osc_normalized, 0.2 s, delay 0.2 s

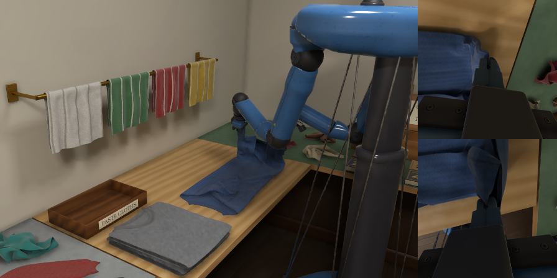R 384 77 124, 18 -9 -98, 56 -81 17, 4. L 571 201 123, 28 -22 -93, 53 -77 34, 4. Base. Camera -1092 1085 769, 87 -37 -33, -38 -92 2

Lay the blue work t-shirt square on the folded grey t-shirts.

[0.000, 0.000, 0.000, 0.000, 0.000, 0.000, 0.87, 0.000, 0.000, 0.000, 0.000, 0.000, 0.000, 1.00, -0.029, 0.040, 0.000]
